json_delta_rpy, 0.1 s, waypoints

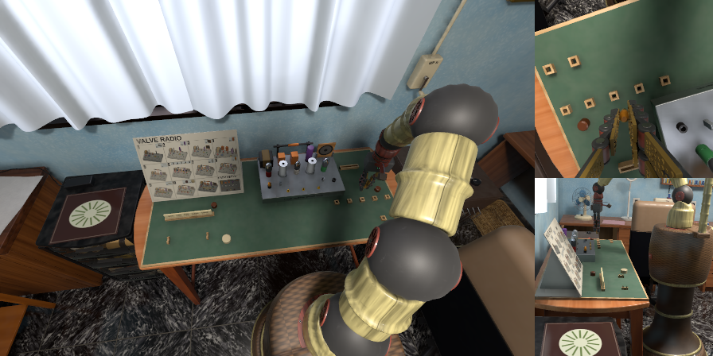R 489 -358 127, -1 0 -100, 36 93 0, 12. Base. Camera 48 170 959, 56 -13 -82, -23 -97 0

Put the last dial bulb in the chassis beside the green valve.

{"arm": {"position": {"x": 51.2, "y": 48.3, "z": 12.4}, "rotation": {"roll": 0.7, "pitch": 0.0, "yaw": 13.6}, "grip": 0.00}, "base": {"forward": 0.6, "left": 0.0, "turn_left": 0.0}}
